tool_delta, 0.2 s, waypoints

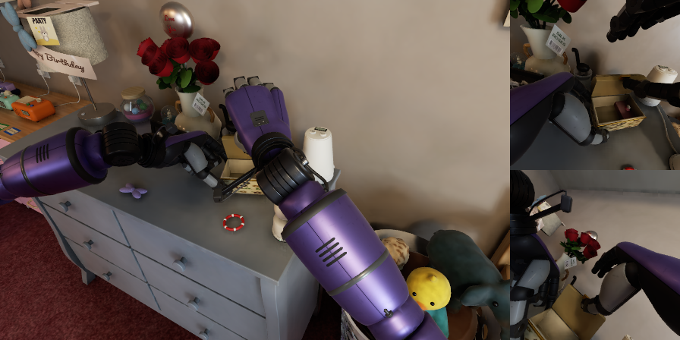R -64 437 777, -13 58 80, -22 -81 55, 90, tips 26 24 218, 37 140 220, 7 140 219, -22 141 213, -48 144 191. L -120 612 762, 65 75 -9, -10 -3 -99, 60, tips 27 -23 218, 26 -138 219, 11 -79 110, -18 -74 98, -39 -74 89. Camera 644, -4 61 79, 100 6 0

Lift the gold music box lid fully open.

R488518510490494503501t500500500i500501500m500500500r500500500 L500500500500500500484t500483498i501516498m500500500r500499500l501500500
